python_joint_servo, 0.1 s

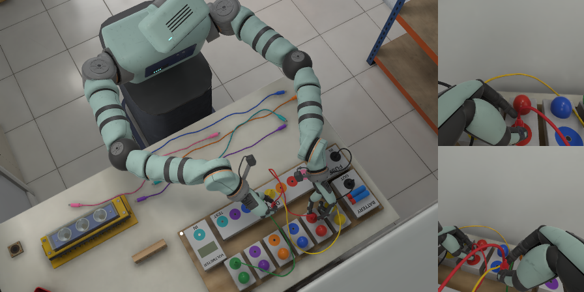R joints 114 38 -59 59 94 -68 87, 763 12 991, 7 62 -78, 99 -12 0, 1, tips 11 29 104, 13 49 105, 5 37 55. L joints 112 44 -76 51 89 -57 98, 836 121 908, 28 -55 -79, -87 -50 4, 9, tips 12 -24 105, 13 -53 105, 6 -37 59. Torso joints 85. Base. Camera 982 -268 2180, -34 19 -92, 50 86 -1
right.servo_j([1.986, 0.664, -1.022, 1.035, 1.634, -1.188, 1.520])
right.gripper.move(0.001)
right.move_thumb(0.011, 0.029, 0.104)
right.move_index(0.013, 0.049, 0.105)
right.move_middle(0.005, 0.037, 0.055)
left.servo_j([1.950, 0.764, -1.323, 0.893, 1.554, -0.987, 1.715])
left.gripper.move(0.009)
left.move_thumb(0.012, -0.024, 0.105)
left.move_index(0.013, -0.053, 0.105)
left.move_middle(0.006, -0.037, 0.059)
torso.move(0.085)
base.move(0.000, 0.000, 0.000)

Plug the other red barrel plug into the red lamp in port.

right.servo_j([2.007, 0.638, -1.050, 1.058, 1.627, -1.179, 1.555])
right.gripper.move(0.000)
right.move_thumb(0.013, 0.035, 0.102)
right.move_index(0.014, 0.043, 0.103)
left.servo_j([1.981, 0.803, -1.358, 0.929, 1.593, -0.993, 1.721])
left.gripper.move(0.012)
left.move_thumb(0.013, -0.022, 0.104)
left.move_index(0.013, -0.056, 0.105)
left.move_middle(0.006, -0.038, 0.060)
torso.move(0.084)
